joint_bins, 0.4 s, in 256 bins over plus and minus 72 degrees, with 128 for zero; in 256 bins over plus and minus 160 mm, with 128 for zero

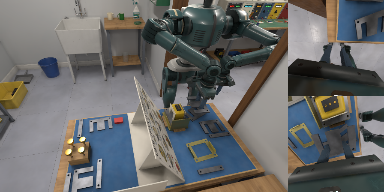R joints 106 36 -120 105 -82 67 159, 445 -158 155, 0 0 -100, -100 10 0, 40. L joints 86 18 -107 114 -101 75 85, 329 18 104, 0 0 -100, -21 -98 1, 30. Torso joints 491. Base. Camera 928 -586 693, -72 19 -66, 22 98 4

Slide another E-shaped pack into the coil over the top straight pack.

117 125 123 130 115 118 131 64 128 128 128 128 128 128 128 69 128 128 128 128
